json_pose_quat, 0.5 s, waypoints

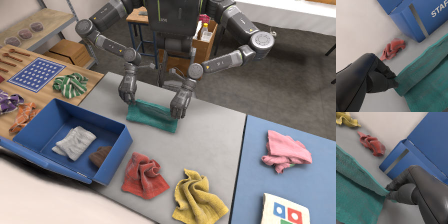R 545 -92 864, 30 3 -95, 95 7 30, 0, tips 13 42 126, 26 49 125, 3 51 127, -13 47 122, -28 49 109. L 569 134 863, 29 -8 -95, -92 26 -30, 0, tips 14 -40 126, 20 -53 126, 4 -50 126, -13 -47 122, -28 -49 109. Base. Camera 969 207 1514, -53 -14 -84, -25 97 0
{"right": {"position": [0.545, -0.092, 0.864], "rotation": [0.102, 0.673, 0.724, 0.112], "gripper": 0.000, "thumb": [0.013, 0.042, 0.126], "index": [0.026, 0.049, 0.125], "middle": [0.003, 0.051, 0.127], "ring": [-0.013, 0.047, 0.122], "little": [-0.028, 0.049, 0.109]}, "left": {"position": [0.569, 0.134, 0.863], "rotation": [0.092, -0.597, 0.788, -0.118], "gripper": 0.000, "thumb": [0.014, -0.040, 0.126], "index": [0.020, -0.053, 0.126], "middle": [0.004, -0.050, 0.126], "ring": [-0.013, -0.047, 0.122], "little": [-0.028, -0.049, 0.109]}, "base": [0.000, 0.000, 0.000]}

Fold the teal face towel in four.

{"right": {"position": [0.513, -0.094, 0.830], "rotation": [0.147, 0.663, 0.716, 0.161], "thumb": [0.018, 0.070, 0.114], "index": [0.020, 0.036, 0.120], "middle": [0.005, 0.041, 0.123]}, "left": {"position": [0.536, 0.134, 0.829], "rotation": [0.130, -0.590, 0.777, -0.175], "thumb": [0.018, -0.069, 0.115], "index": [0.019, -0.035, 0.119], "middle": [0.005, -0.042, 0.122], "ring": [-0.013, -0.048, 0.122]}}
